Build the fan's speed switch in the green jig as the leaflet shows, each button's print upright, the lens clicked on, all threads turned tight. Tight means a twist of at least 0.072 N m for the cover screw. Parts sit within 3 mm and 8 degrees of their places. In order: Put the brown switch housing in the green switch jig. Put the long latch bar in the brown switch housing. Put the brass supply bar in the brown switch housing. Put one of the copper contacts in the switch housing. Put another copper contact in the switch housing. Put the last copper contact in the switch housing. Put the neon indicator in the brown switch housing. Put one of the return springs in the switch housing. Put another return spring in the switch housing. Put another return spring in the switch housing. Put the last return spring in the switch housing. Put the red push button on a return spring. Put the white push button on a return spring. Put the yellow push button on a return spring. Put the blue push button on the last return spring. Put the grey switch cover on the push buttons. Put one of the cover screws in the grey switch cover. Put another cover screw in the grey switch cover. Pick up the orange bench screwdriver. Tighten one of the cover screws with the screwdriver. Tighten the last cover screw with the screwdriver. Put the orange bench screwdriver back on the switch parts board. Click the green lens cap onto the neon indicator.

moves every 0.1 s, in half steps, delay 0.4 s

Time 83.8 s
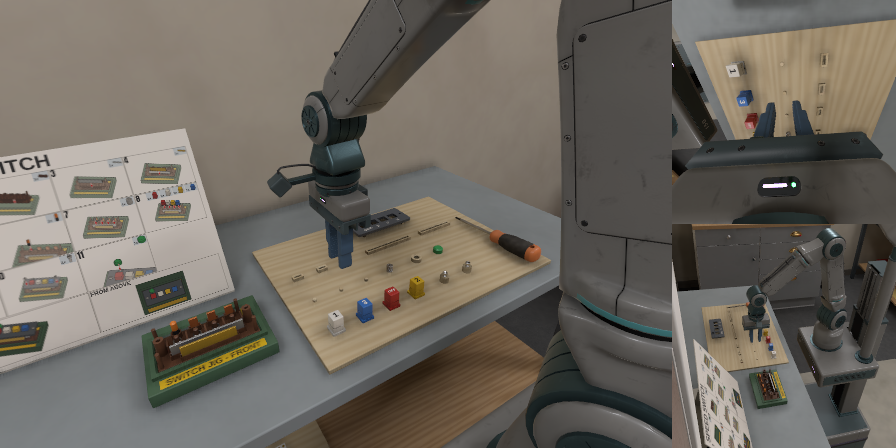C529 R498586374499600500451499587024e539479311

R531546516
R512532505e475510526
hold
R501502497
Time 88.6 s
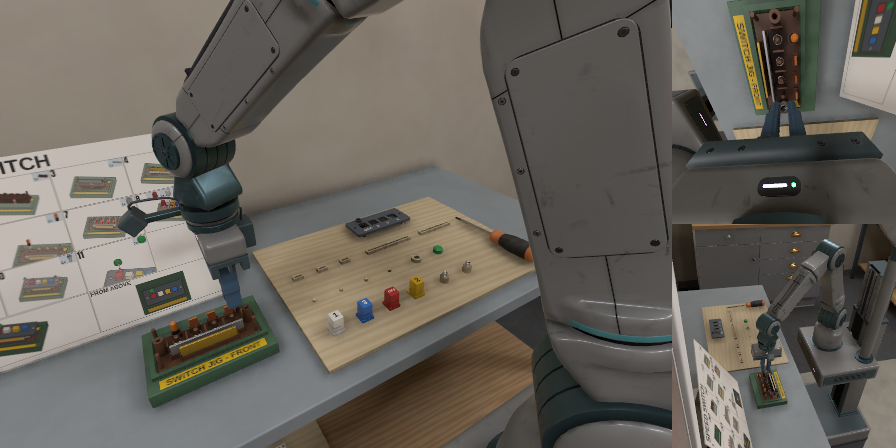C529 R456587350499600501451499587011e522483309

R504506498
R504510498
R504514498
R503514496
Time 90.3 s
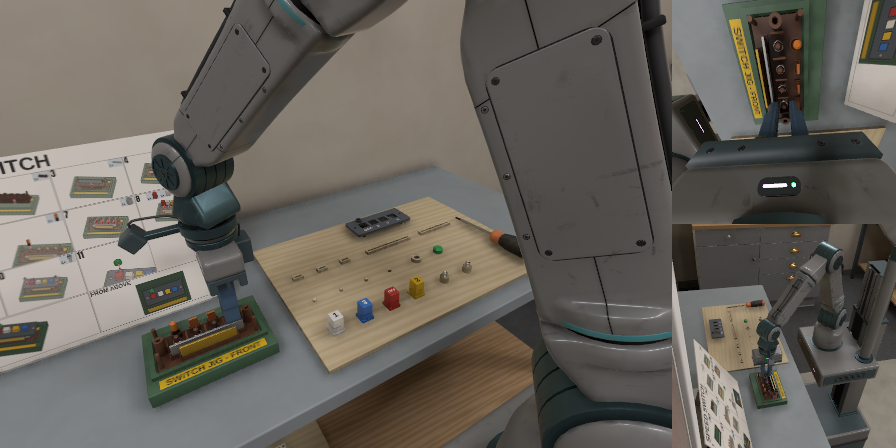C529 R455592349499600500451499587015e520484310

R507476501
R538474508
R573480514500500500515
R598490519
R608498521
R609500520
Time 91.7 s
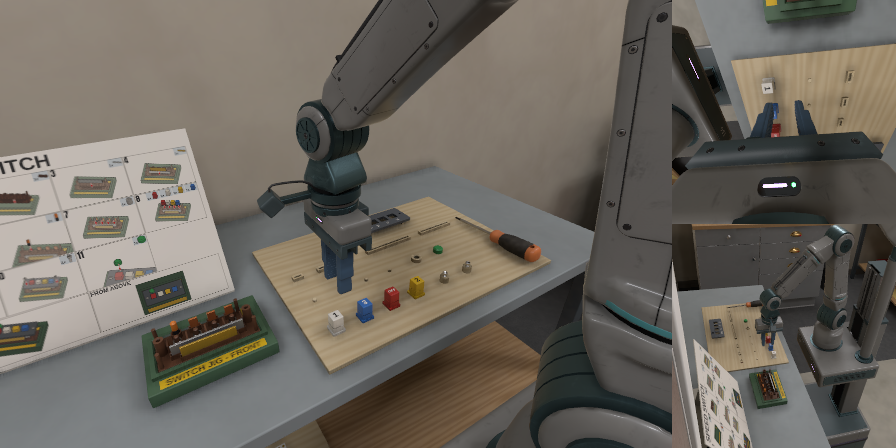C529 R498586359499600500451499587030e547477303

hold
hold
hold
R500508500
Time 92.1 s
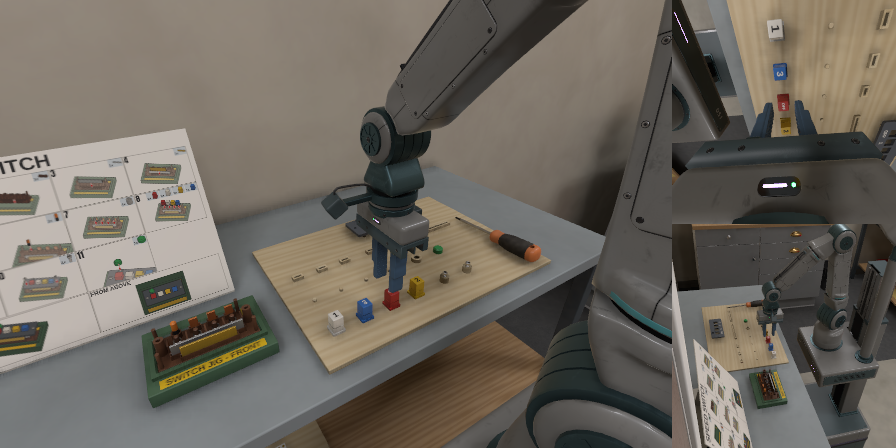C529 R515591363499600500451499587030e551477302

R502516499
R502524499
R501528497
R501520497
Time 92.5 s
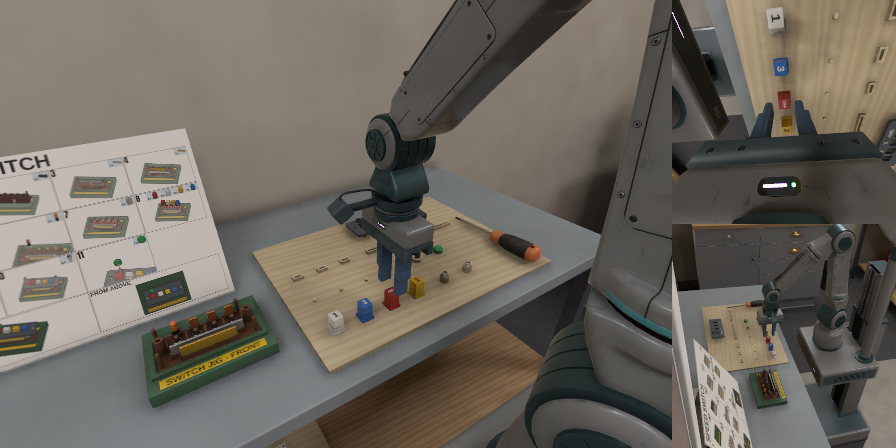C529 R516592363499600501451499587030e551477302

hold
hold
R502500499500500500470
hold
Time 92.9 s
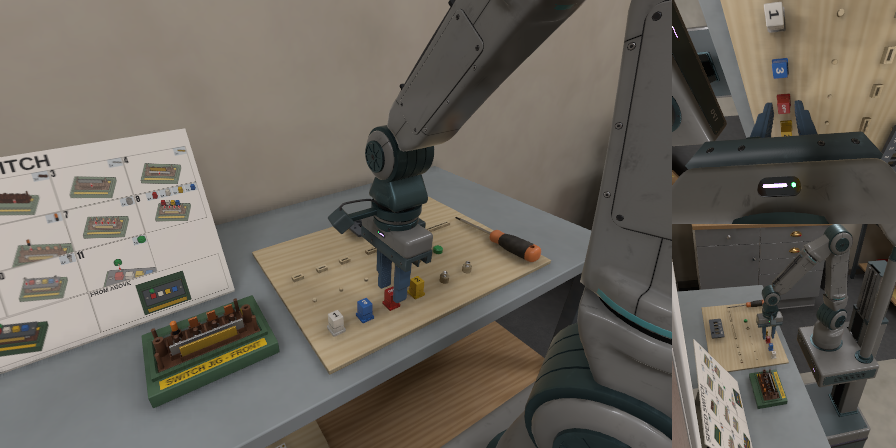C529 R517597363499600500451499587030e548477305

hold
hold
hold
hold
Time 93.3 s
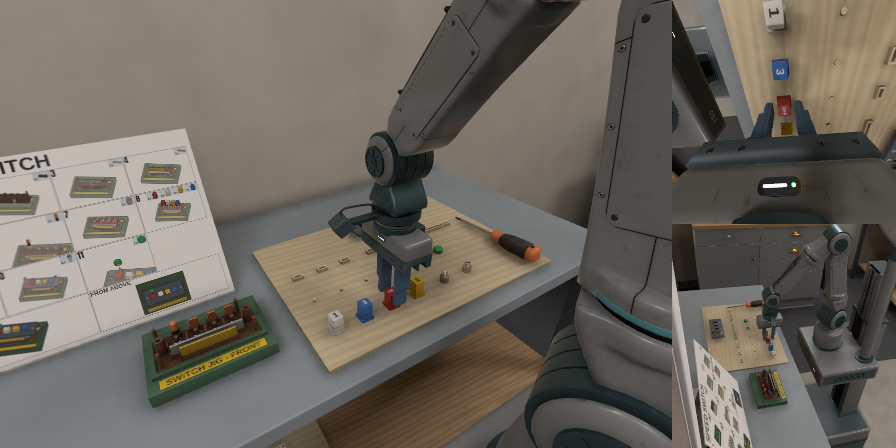C529 R517598364499600501451499587017e547477306

R501492497
R499478498
R494452497
R481434494
R456438484
R430456478
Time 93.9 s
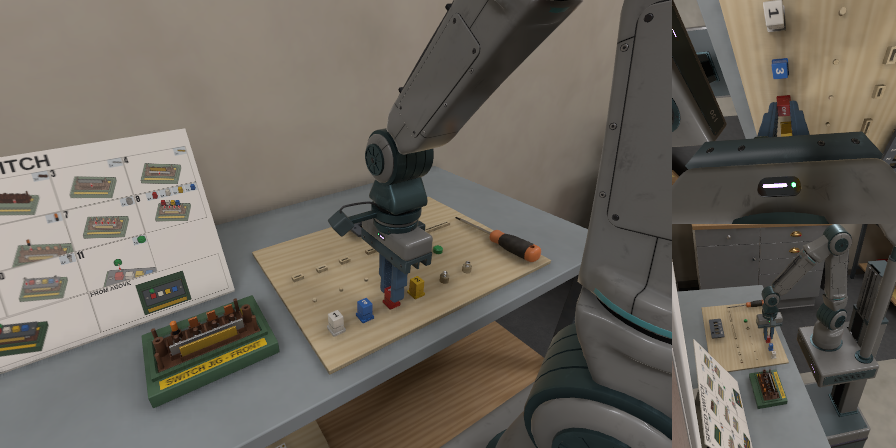C529 R517596363499600500452499587017e548477305

R412478473499500498500
R406494470
R403502469
R404502471
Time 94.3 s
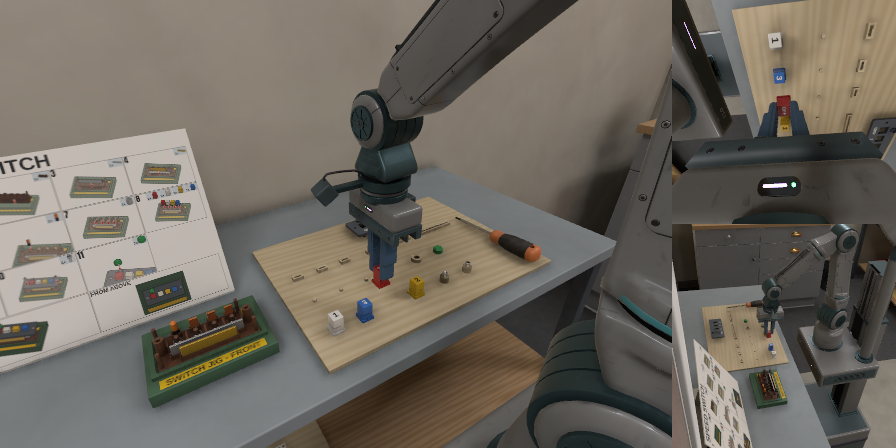C529 R512585362499600501452499587017e554477300

R404502471
R404502471
R403502469
R406500470e432516512
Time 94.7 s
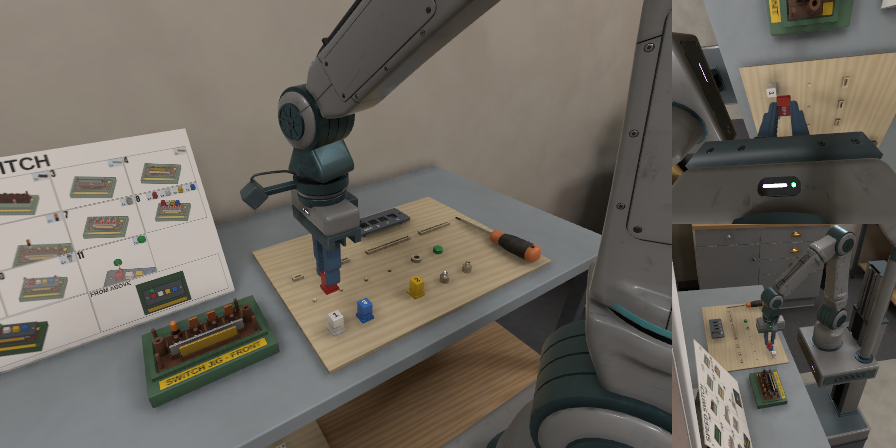C529 R489582355501600500452500587017e547477302

R406500470
R404502471
R404506471
R409510473
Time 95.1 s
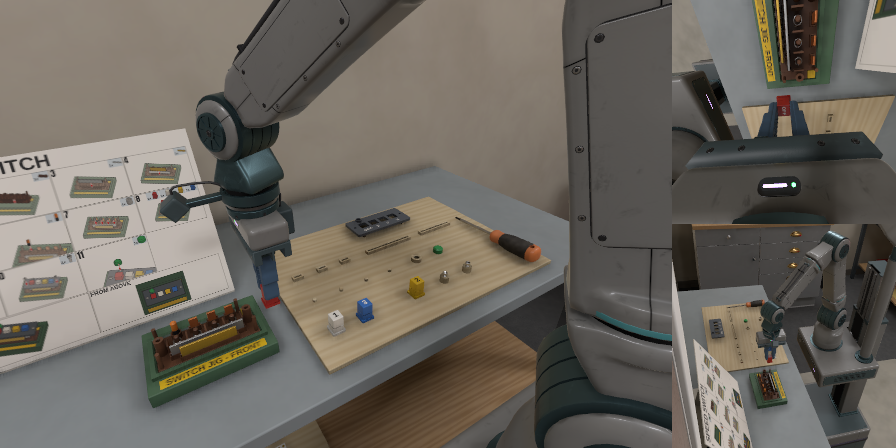C529 R468582349500600500452500587017e535479306

R430518478
R453522484
R478516491
hold
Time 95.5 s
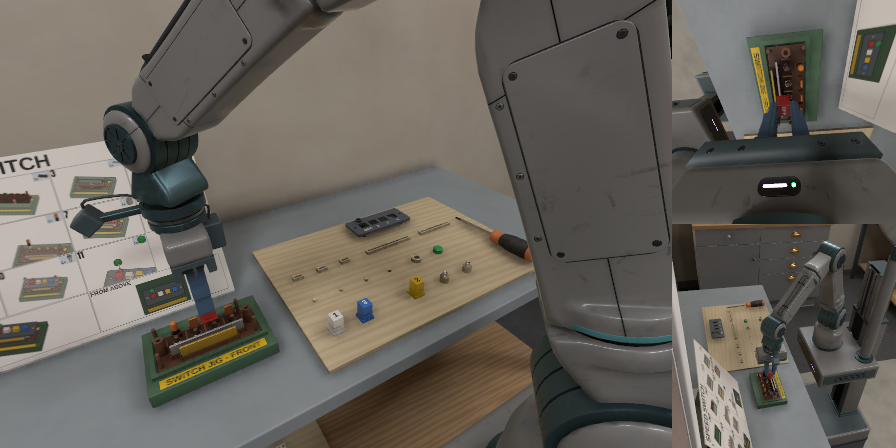C529 R447582342500600500451500587017e521483308

hold
hold
hold
hold
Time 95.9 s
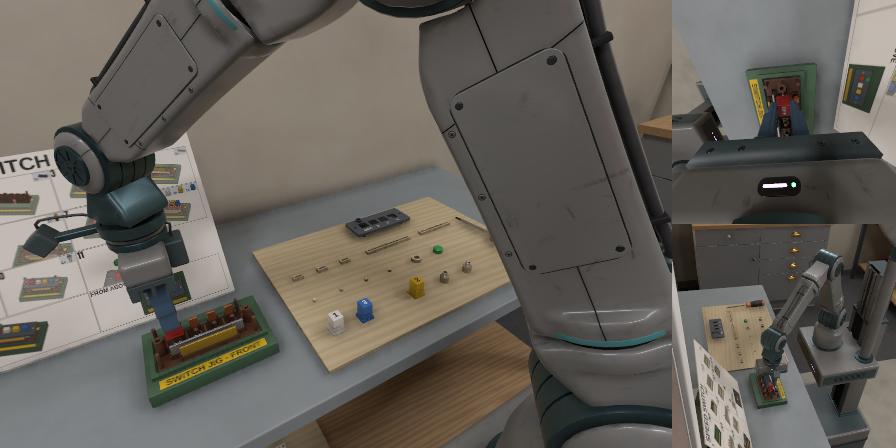C529 R438586340500600500451500587017e512487309

R504506498
R503510496501500502500
R501512497
R501510497
R502512499
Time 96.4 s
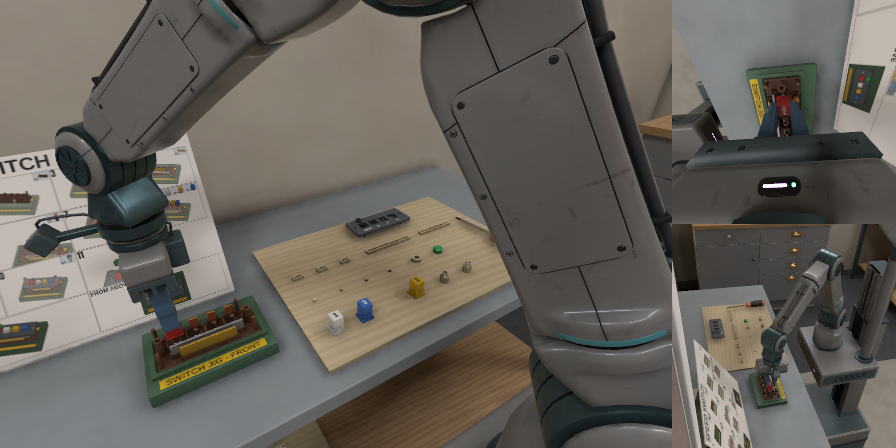C529 R438586340500600500451500587017e512487309

R502512499
hold
hold
hold
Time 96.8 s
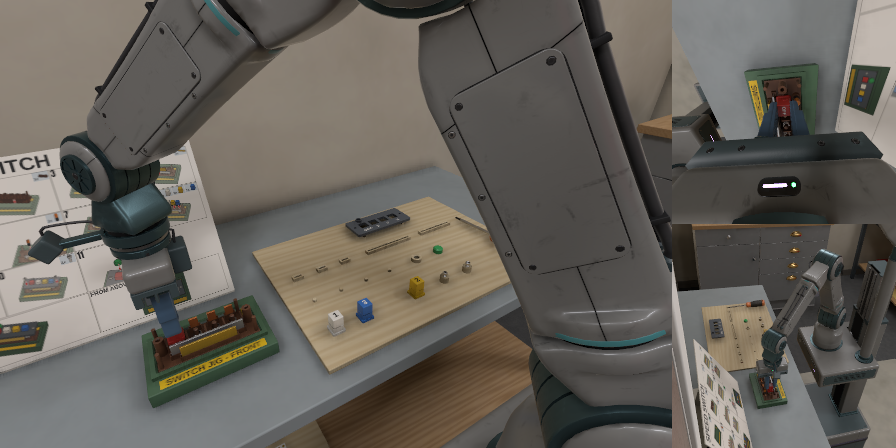C529 R438588339499600500451499587017e512488309

R501502497500500500510
R501502497500500500507
hold
hold
hold
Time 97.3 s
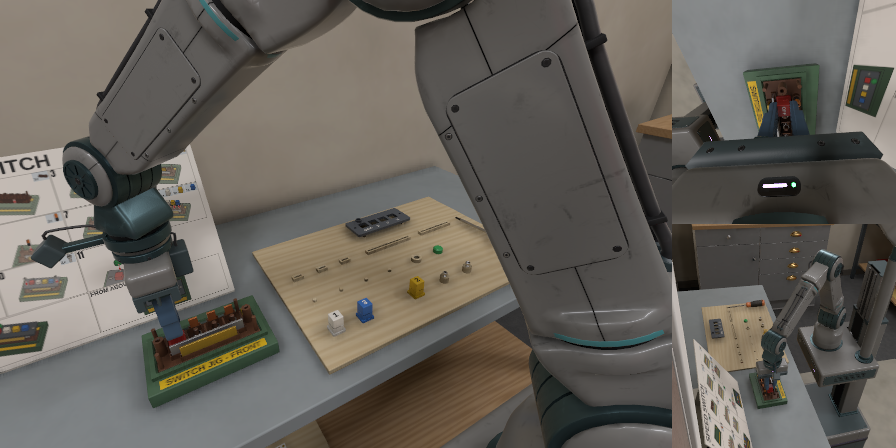C529 R438589340499600500451499587017e511488309

hold
R502482499
R507466501
R537468506
R568478510500500500506
R593488515
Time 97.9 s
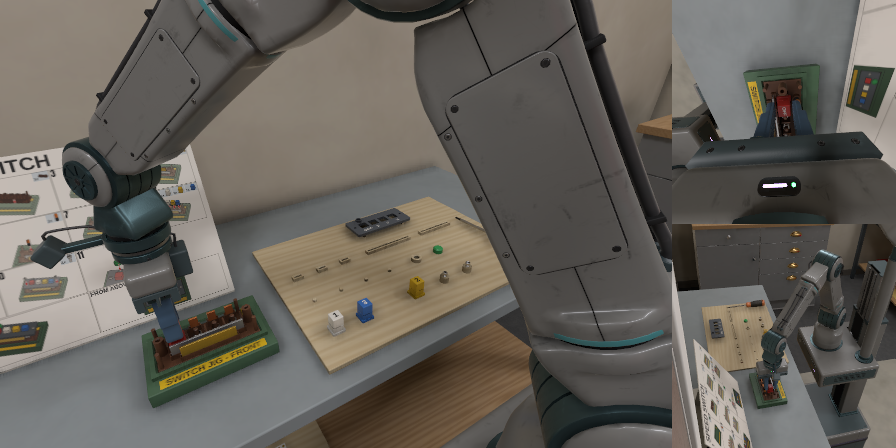C529 R438589339499600500451500587024e511488309

R600496516
R604502518
R604502518
R605500516
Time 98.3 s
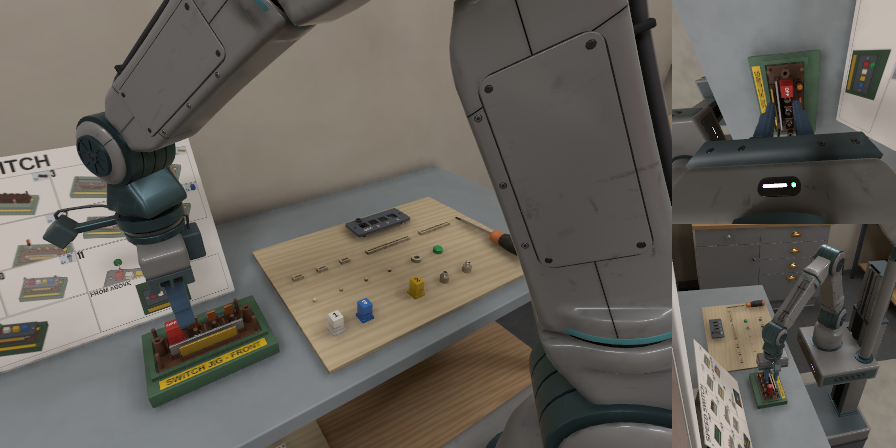C529 R446583341499600500451500587030e519484308

R605502516502500499500
R601514518
R593528515501500497500
R565542509
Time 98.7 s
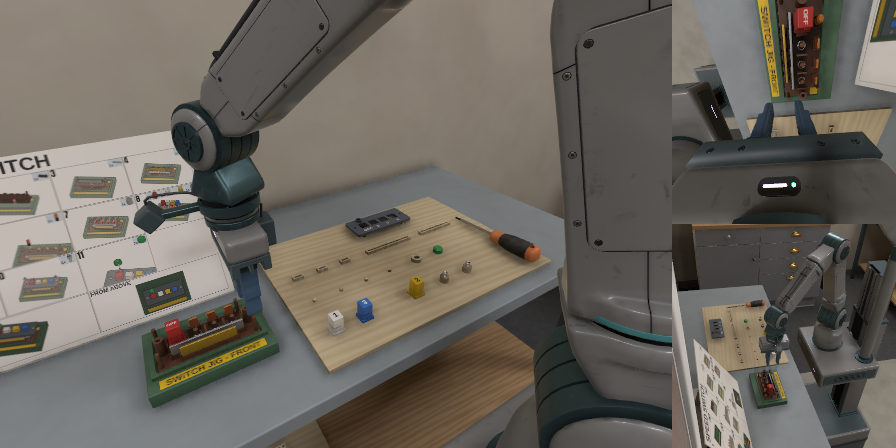C529 R468583345499600500451499587030e534479305

R536546504
R514532502
hold
hold
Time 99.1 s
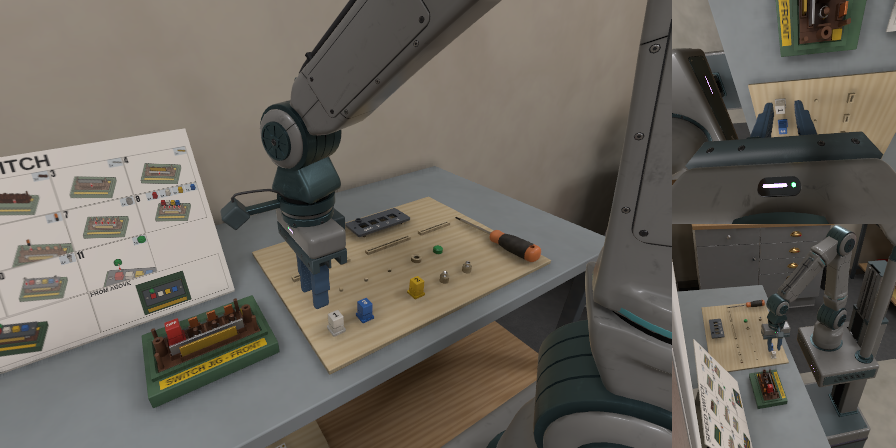C529 R489586350499600501452499587030e547477302

hold
R499508498
R499516498
R499524498
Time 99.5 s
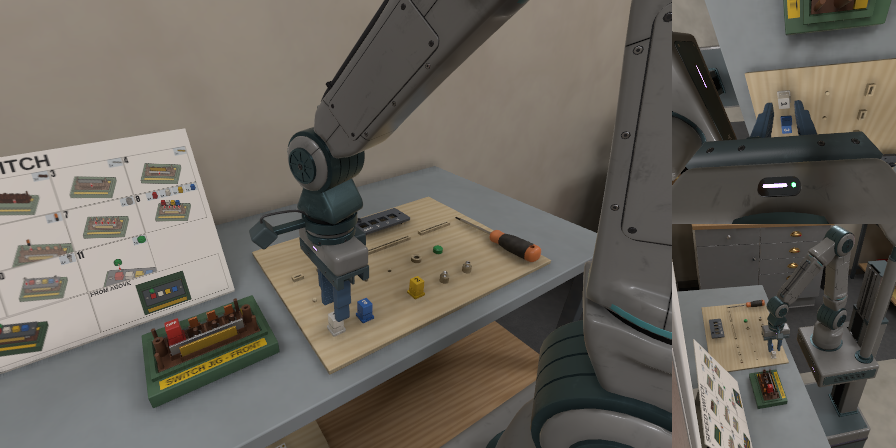C529 R494592350500600501451499587030e545477303

R502528499
R502520499
hold
R501502497501500502500
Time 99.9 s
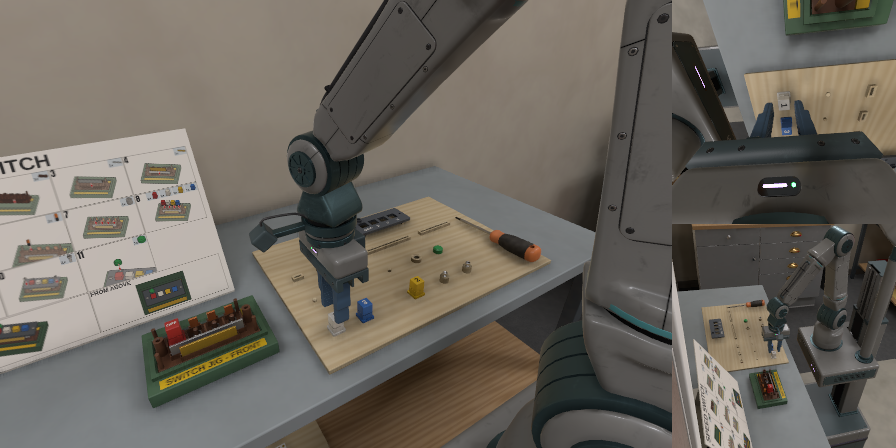C529 R493594351500600501451499587030e544478304

R501502497501500502470
hold
R502500499
hold
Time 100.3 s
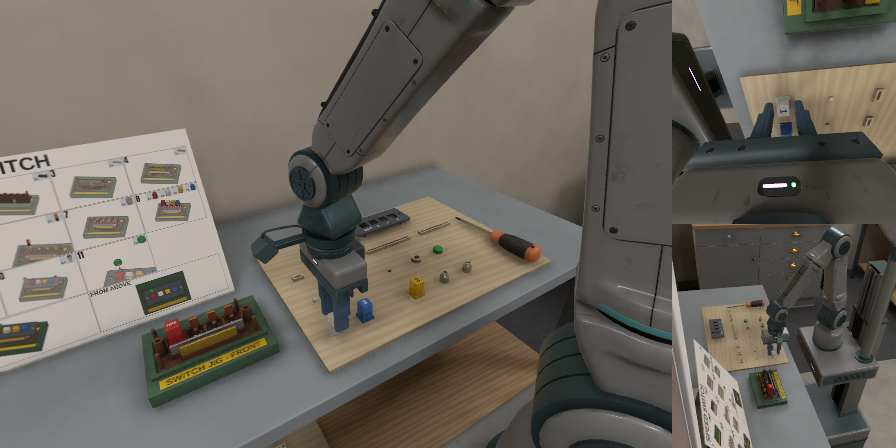C529 R493597351500600501451499587030e541478305

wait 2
R501492497
R499478498
R496450497
R488428495
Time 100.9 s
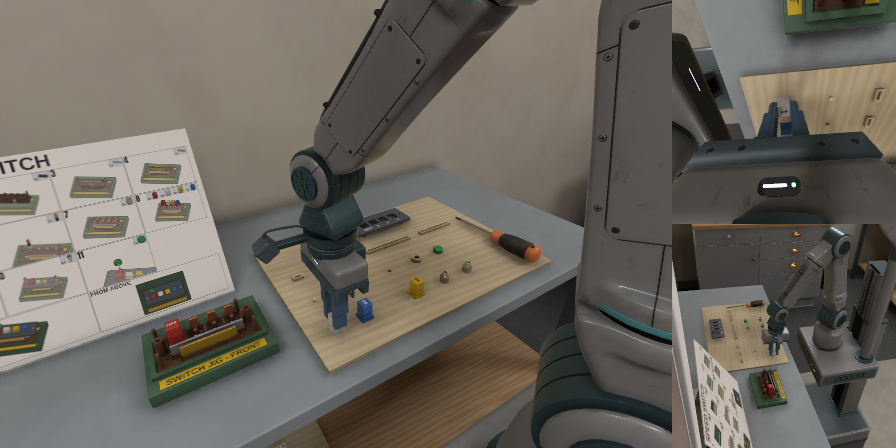C529 R494597351499600501451499587017e542478305

R465424493
R438436489
R415464488
R404488484
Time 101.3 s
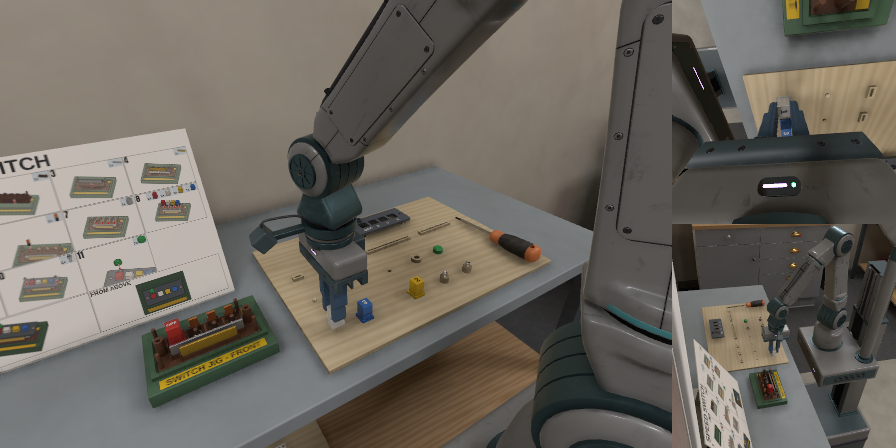C529 R493592351499600501451499587017e545477303

R397500483498500501500
R397502483
R399504482e418522520
R401506483
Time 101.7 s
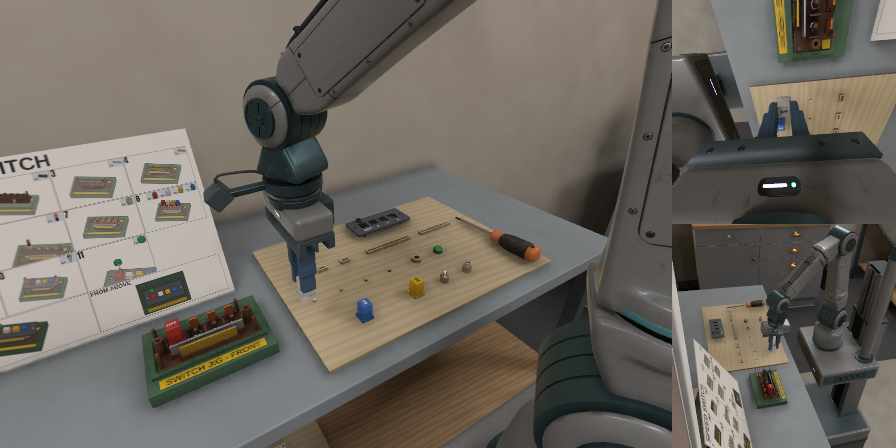C529 R481578349500600501452499587017e545477302

R414518486
R434528489
R462532492
R489530497
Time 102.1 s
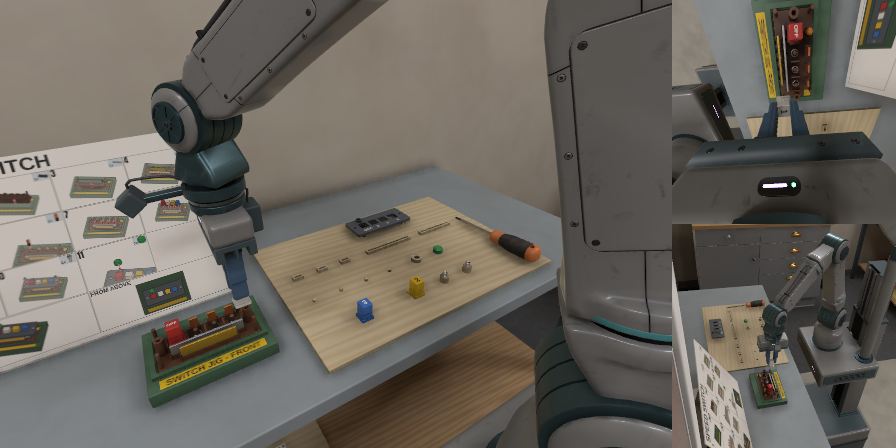C529 R459578345500600500452500588017e530481306

R502518499
R504506498500500500500
hold
hold
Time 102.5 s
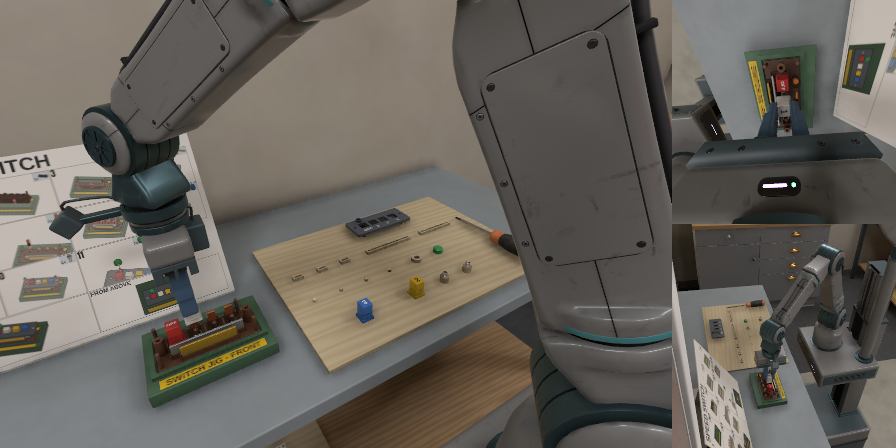C529 R444583343500600500452500587017e517485309

R502508499
R502514499502500499500
R502514499
R501510497
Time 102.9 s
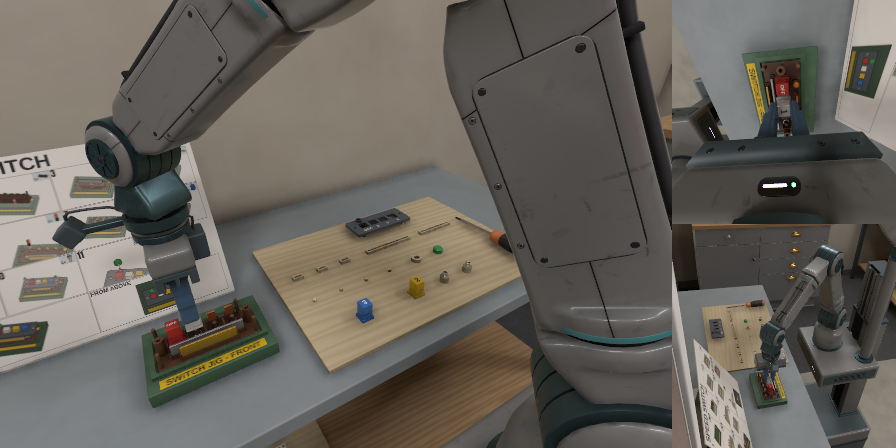C529 R444585343500600500452500587017e516486309

R502510499
R502512499
hold
hold
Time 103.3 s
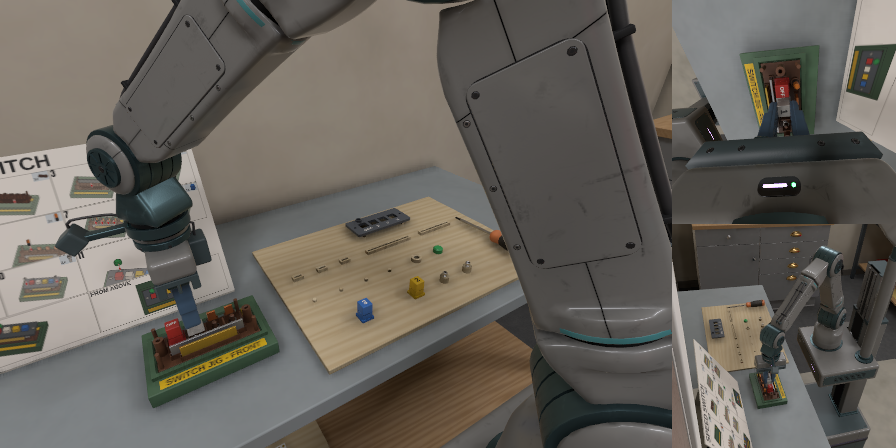C529 R444588343500600501452499587017e515486309

hold
R502502499500500500510
R502502499500500500507
hold
R501500497
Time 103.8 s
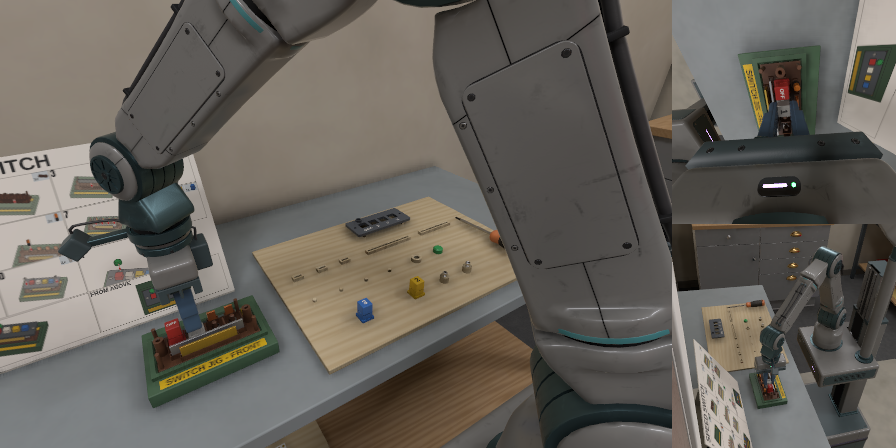C529 R444589343500600501452499587017e515486310

hold
hold
R501484497
R506468499
R533466508
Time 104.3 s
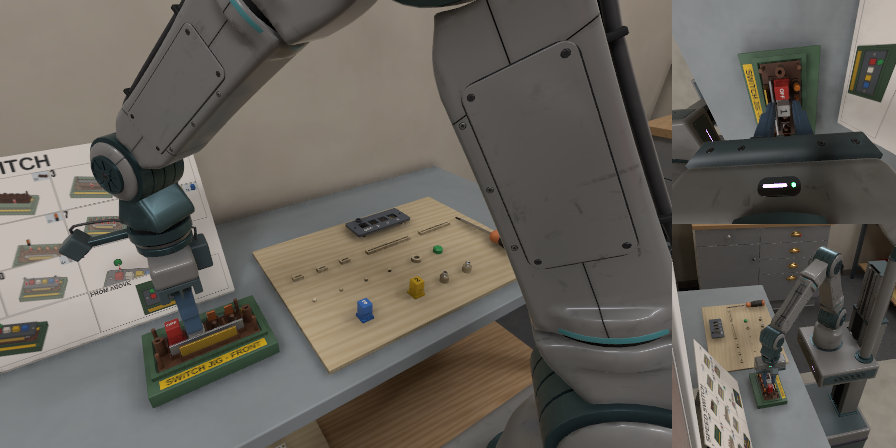C529 R444589343500600501452499587024e515486310

R566478518500500500506
R588490527
R596498529
R600500527
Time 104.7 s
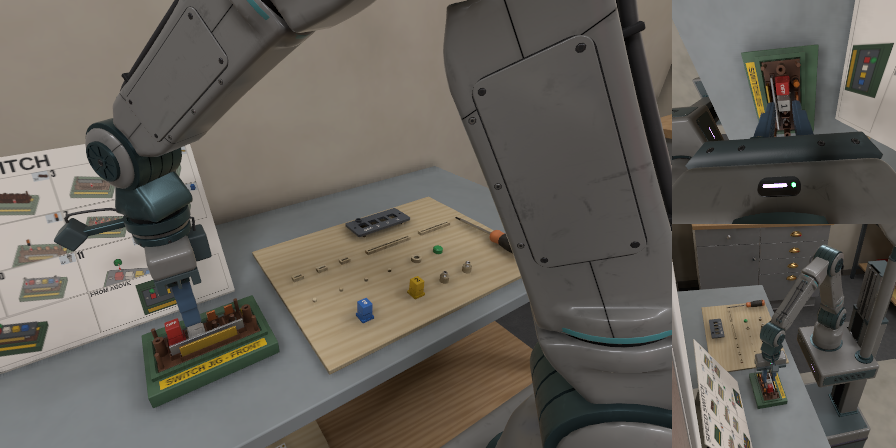C529 R445585343500600501451499587024e516486309

R600500527
R600500527
R599502530
R598502528
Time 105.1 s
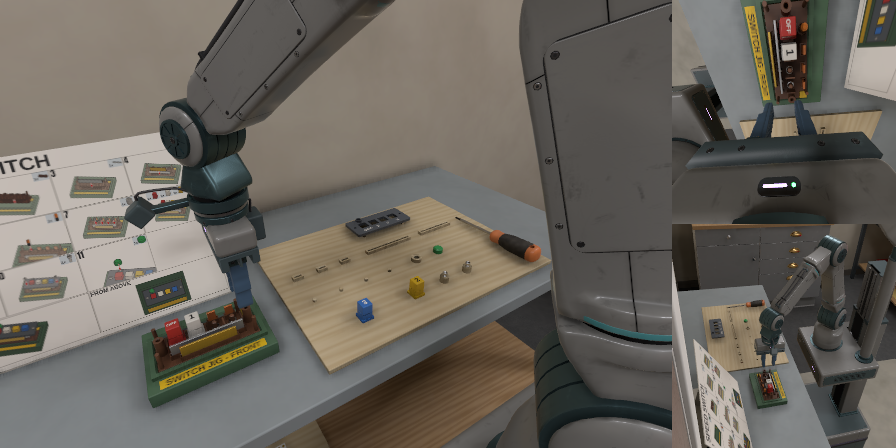C529 R464583349500600501452499587030e529481308

R600502527
R600500527
R598500528
R598502528500500500500
